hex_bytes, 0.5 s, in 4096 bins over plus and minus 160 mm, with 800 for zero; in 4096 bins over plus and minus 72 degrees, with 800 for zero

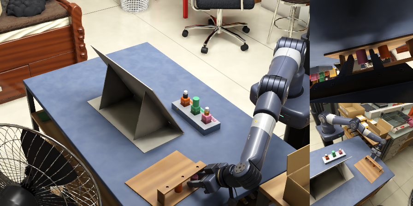R 127 1126 1157, -64 58 51, -62 1 -79, 43. Base. Camera 1150, 0 57 82, 100 1 0

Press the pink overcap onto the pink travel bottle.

800808800800800800FF5800800800
